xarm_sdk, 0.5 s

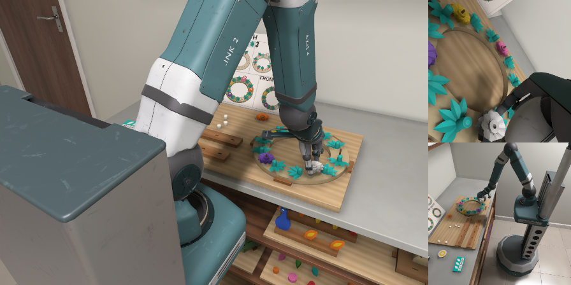R 502 -117 71, 1 -23 -97, 100 4 0, 28, tips 15 16 124, 15 74 125, 7 44 65. Base. Camera -195 -259 595, 69 46 -56, 54 -84 -3
arm.set_servo_cartesian([502.1, -117.4, 70.9, 179.9, 13.5, 92.0])
arm.set_gripper_position(248)
arm.move_thumb(15.4, 15.8, 124.1)
arm.move_index(15.1, 74.3, 125.0)
arm.move_middle(6.5, 43.5, 64.7)
base.move(0.0, 0.0, 0.0)

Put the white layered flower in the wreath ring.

arm.set_servo_cartesian([501.6, -117.3, 53.9, 179.9, 13.4, 92.1])
arm.set_gripper_position(118)
arm.move_thumb(15.9, 22.2, 123.5)
arm.move_index(15.7, 68.5, 124.2)
arm.move_middle(6.5, 43.5, 64.6)
